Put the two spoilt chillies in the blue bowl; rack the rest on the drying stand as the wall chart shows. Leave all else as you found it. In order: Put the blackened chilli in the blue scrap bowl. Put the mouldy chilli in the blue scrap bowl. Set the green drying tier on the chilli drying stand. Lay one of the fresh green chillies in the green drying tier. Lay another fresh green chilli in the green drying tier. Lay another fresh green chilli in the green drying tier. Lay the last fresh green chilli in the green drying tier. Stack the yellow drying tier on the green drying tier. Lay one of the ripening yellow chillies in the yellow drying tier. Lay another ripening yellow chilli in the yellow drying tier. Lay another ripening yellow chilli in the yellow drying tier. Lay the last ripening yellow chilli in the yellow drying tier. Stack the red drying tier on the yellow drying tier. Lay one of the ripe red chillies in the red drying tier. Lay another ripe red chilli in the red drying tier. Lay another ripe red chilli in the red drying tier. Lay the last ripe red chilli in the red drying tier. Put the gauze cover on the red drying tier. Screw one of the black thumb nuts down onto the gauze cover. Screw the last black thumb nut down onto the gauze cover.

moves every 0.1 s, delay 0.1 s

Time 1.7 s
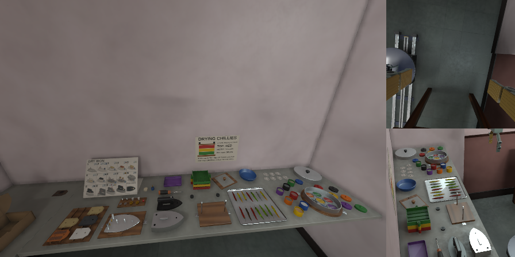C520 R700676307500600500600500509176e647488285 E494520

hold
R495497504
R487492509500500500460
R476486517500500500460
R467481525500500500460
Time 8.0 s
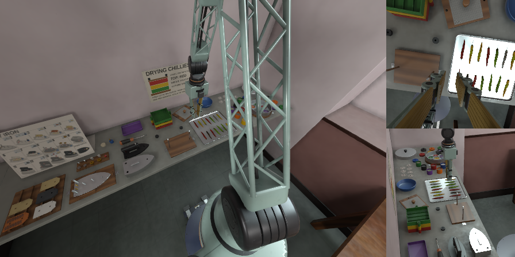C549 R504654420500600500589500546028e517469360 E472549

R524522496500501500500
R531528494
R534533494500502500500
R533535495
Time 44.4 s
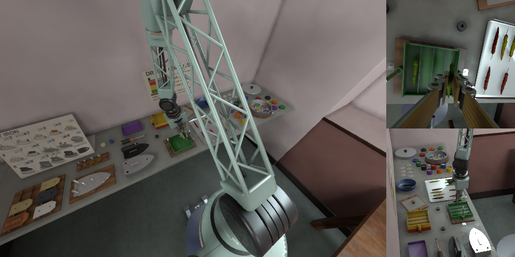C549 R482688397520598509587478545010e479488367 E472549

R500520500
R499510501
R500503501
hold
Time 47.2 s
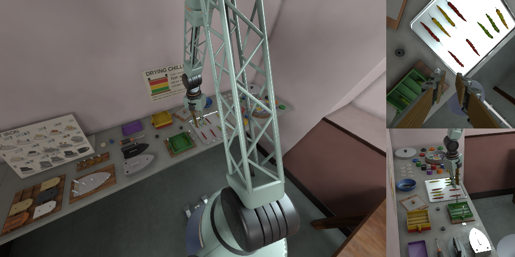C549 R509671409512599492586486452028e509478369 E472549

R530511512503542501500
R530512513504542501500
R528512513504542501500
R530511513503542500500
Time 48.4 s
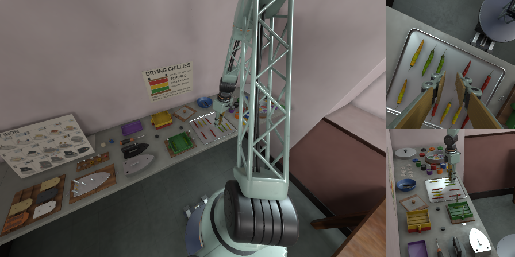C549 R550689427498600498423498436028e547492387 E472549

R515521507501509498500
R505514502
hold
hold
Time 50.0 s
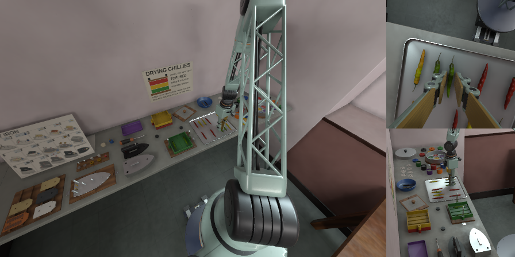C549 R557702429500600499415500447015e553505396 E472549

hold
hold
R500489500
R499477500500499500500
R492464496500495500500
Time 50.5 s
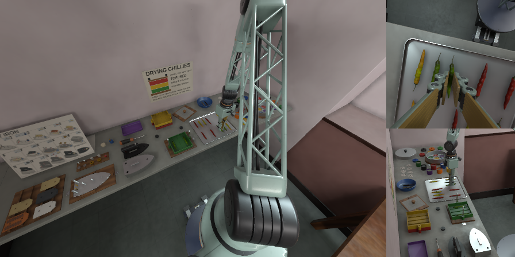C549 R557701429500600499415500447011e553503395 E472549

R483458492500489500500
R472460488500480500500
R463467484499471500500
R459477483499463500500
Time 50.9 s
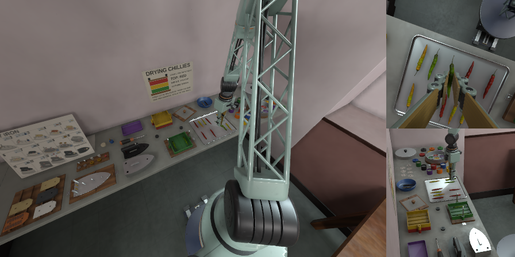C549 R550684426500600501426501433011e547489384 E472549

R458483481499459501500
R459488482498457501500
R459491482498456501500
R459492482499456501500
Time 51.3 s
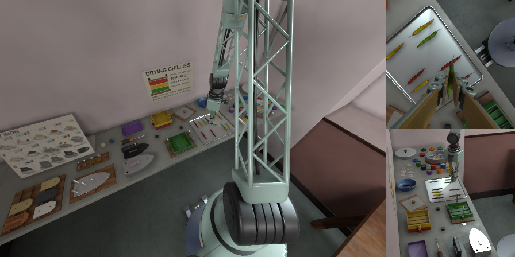C549 R532675418501600501477501403011e533480375 E472549

R460492482499457501500
R459491482499457501500
R459492481498457501500
R459492481498457501500
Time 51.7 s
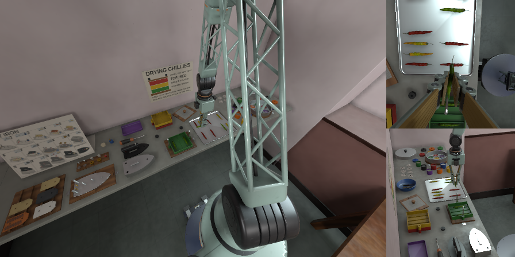C549 R514671410501600501542501409011e520476369 E472549

R459493482498456502500
R459495482499456502500
R459498482499457501500
R458502481499457501500
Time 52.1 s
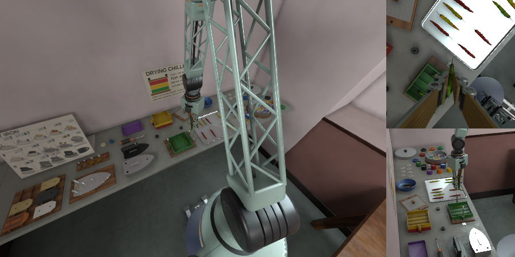C549 R498668403501600501585499448011e508473362 E472549

R458508482499457501500
R460519483499460502500
R462531483498465502500
R472542488499474501500
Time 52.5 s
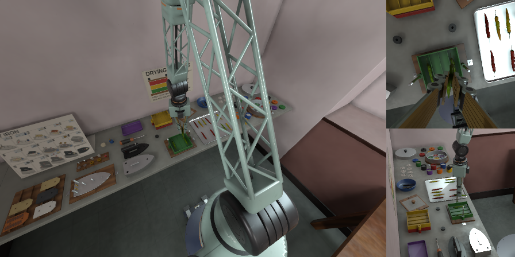C549 R478671394501600501598499518011e493475359 E472549

R482548492499483501500
R492545496499491502500
R497536498500497502500
R500523499
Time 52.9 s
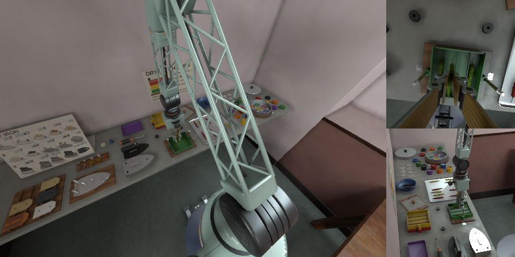C549 R469690390501600499589499546011e480490370 E472549

R500512500
R500505500
hold
hold
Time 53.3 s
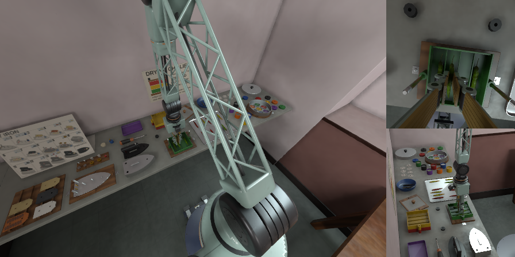C549 R469697390500600500589500546011e478496374 E472549

hold
R500500500500500500506
hold
hold
hold
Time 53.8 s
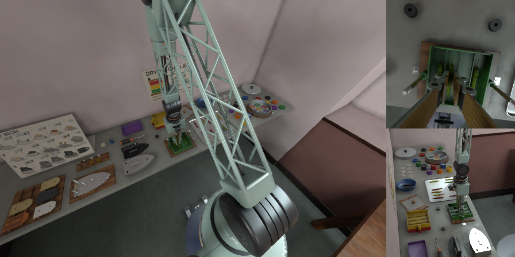C549 R469697390500600500589500546013e478496374 E472549

hold
hold
R500489500
R501476500500501500500
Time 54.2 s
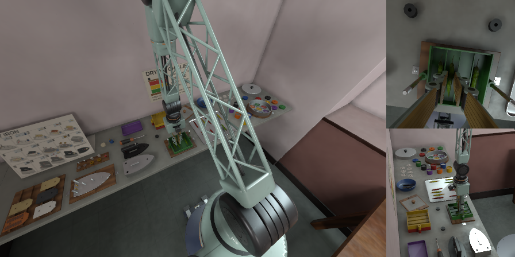C549 R469697390500600500589500546017e478496374 E472549

R505461501500505500500
R510453505500511500511
R520453509499520500500
R530459514499529500500
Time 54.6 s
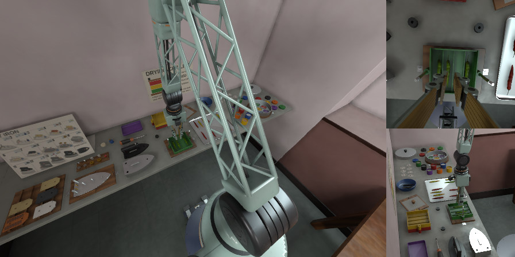C549 R472679392500600501594500535017e485483365 E472549

R538472518499537500500
R542483519499542499500
R544494521499544499500
R545502521500545498500
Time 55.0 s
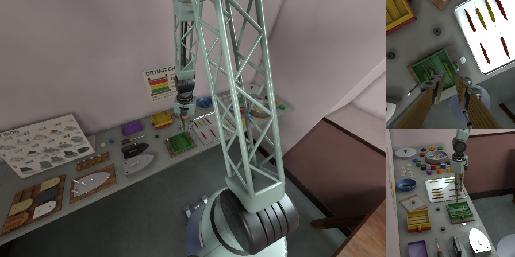C549 R489667399499600500598501478028e502473360 E472549

R545507520500545498500
R543509519500544498500
R544511519500545498500
R544511520501545498500
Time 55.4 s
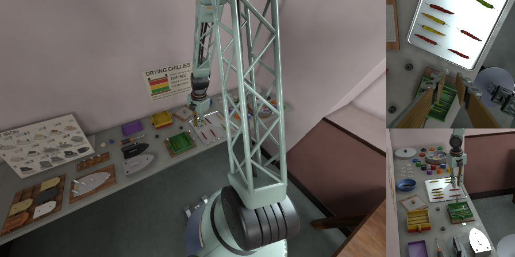C549 R508670408499600499562500421028e516475367 E472549

R544511520501545498500
R544511519500544498500
R544511519500544498500
R544511519501545498500
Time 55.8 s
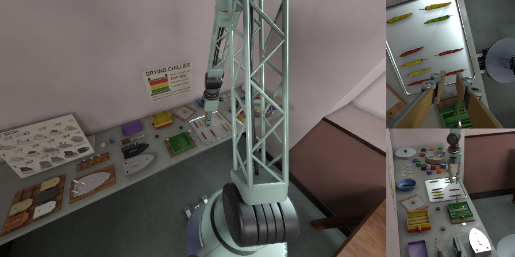C549 R527675416498600499498499400028e529479374 E472549

R544511520501545498500
R544512520501544498500
R546514521501541498500
R547517521501537498500
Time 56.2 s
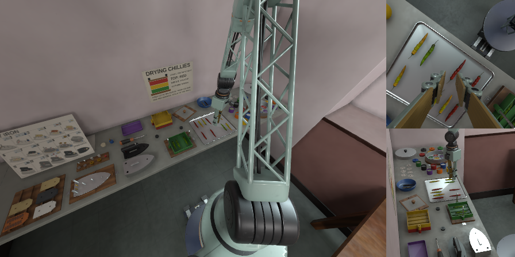C549 R544679424498600499441498419028e543485380 E472549

R545524519501529498500
R538532516501520498500
R524532511501512498500
R511527505501505498500
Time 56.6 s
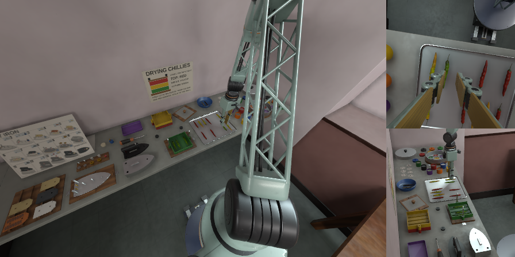C549 R564691432498600499411498455028e557495388 E472549

R503515501
hold
hold
hold
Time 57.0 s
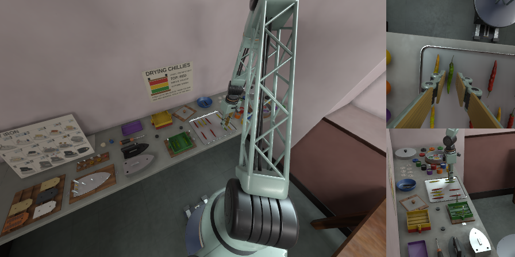C549 R566696433500600499410499457028e559501393 E472549

R500507501
R500513501
R500515501
R500512500
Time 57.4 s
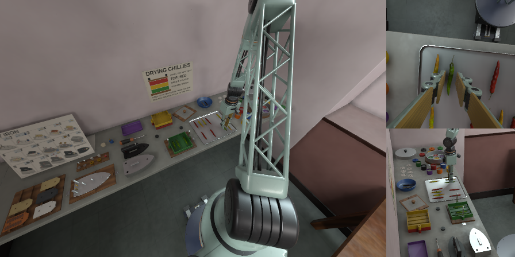C549 R566700433500600500410500457028e559503394 E472549

R500506500
hold
hold
R500500500500500500482
hold
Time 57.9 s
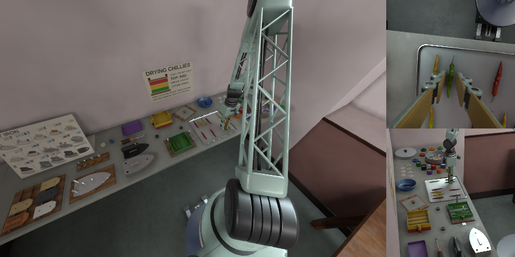C549 R566702433500600500410500457028e560506396 E472549

hold
hold
hold
R500500499500500500497
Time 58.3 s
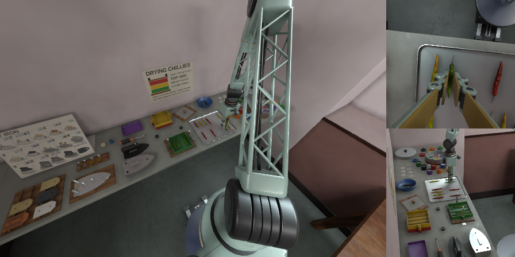C549 R566702433500600500410500457011e560506396 E472549

hold
R500500500
hold
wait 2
R500489500
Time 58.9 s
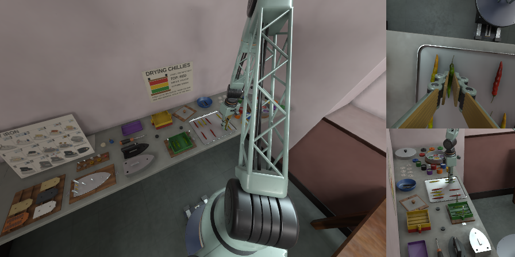C549 R566702433500600500410500457011e560506396 E472549

R498477500
R492464496500495500500
R483459492500487500500
R472461487500477500500
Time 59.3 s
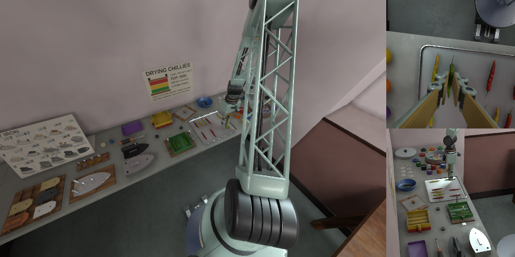C549 R564693432500600500411500454011e558498391 E472549

R464468484499468500500
R461478483498461500500
R462485483499457500500
R463491484499456501500
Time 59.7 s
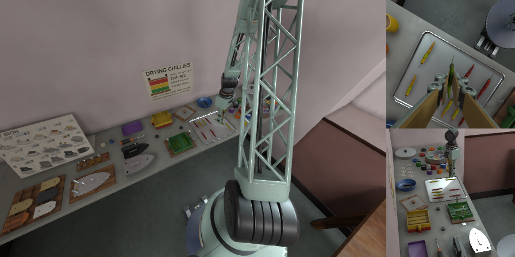C549 R550679426501600501441501420011e546485380 E472549

R463493484498457501500
R463494484498457501500
R463493483499456501500
R463494483499457501500
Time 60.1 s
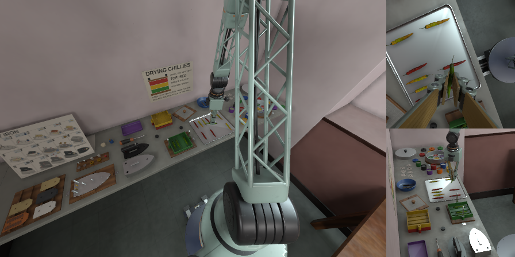C549 R533675419501600501503501400011e534480375 E472549

R463494483499457501500
R463494484498457501500
R464493484498457501500
R463494484499457501500
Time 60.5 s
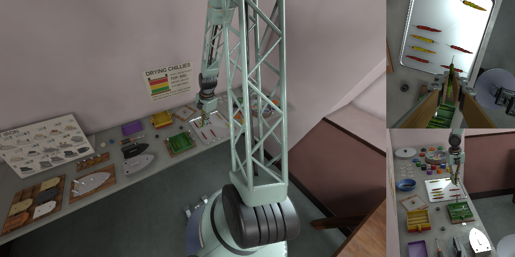C549 R517672412501600501564500423011e522477370 E472549

R463494483499457502500
R463494483499457502500
R462495484499457501500
R459498482499458501500
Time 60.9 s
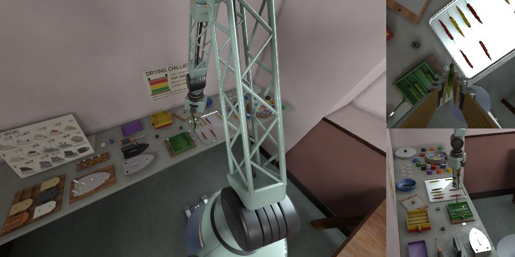C549 R501669405501600501598499480011e511474364 E472549

R456504480499462501500
R459517481499470501500
R465530485499479502500
R479543491499489502500
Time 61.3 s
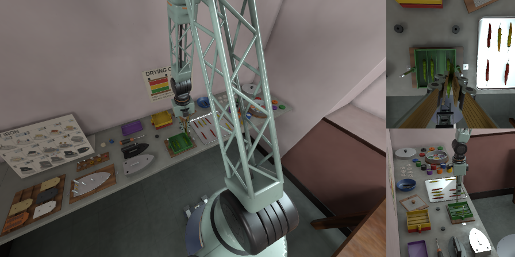C549 R482671397502600501593498536011e497475361 E472549

R493549496499496502500
R499546499
R501536500
R500522500
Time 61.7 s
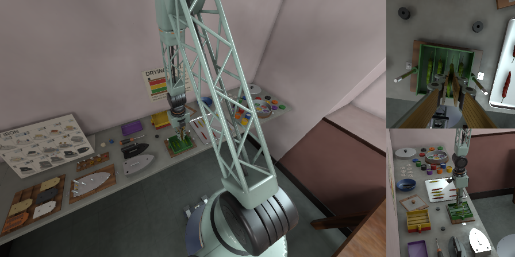C549 R477691394501600499588500547011e486490373 E472549

R500511500
R500504500
R500501500
hold
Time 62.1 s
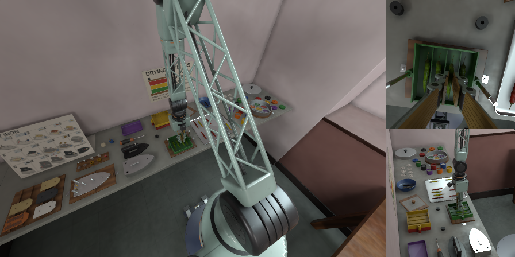C549 R477697394500600500589500546011e485496378 E472549

hold
R500500500500500500507
hold
hold
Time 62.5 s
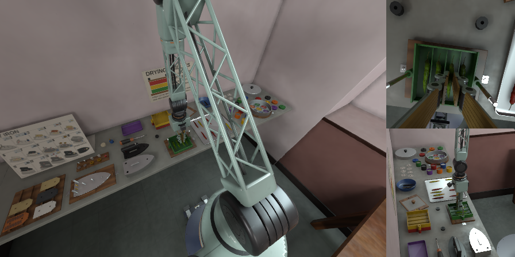C549 R477697394500600500589500546012e485496378 E472549

hold
hold
hold
R500490500
R499479501
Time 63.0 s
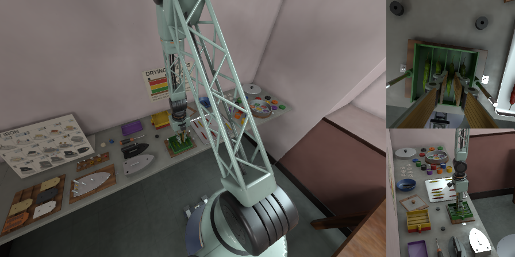C549 R477697394500600500589500546018e485496378 E472549

R497470504
R492468511
R482476523
R473488534499500499540
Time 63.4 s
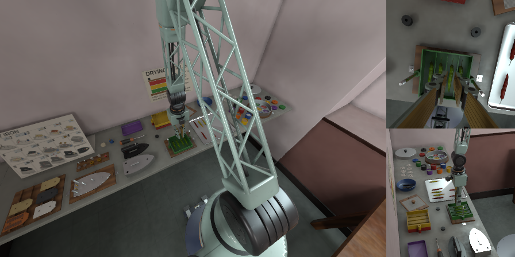C549 R474684398499600500589500546018e488486370 E472549

R469497541499501499540
R469499541500501500540
R468500541501500501540
R467501541502500501540
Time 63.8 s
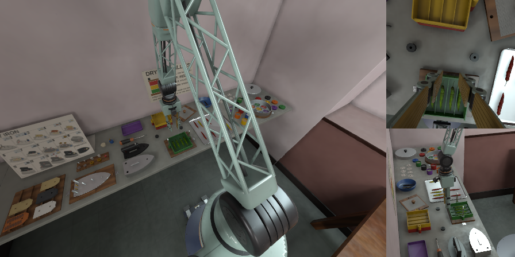C549 R461681415501600498589500545049e484489371 E472549

R467501541502501501540
R468500542502501501540
R469500542502500501540
R468500541502500502540
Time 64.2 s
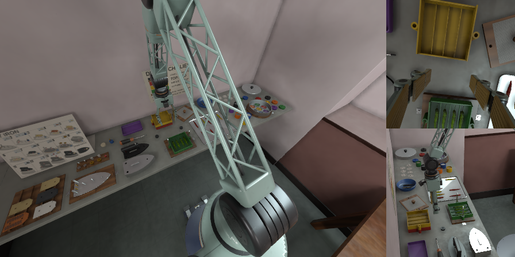C549 R447681433501600498590499545107e478498376 E472549

R467501541502501502540
R468502541502501501540
R469504540
R471508537
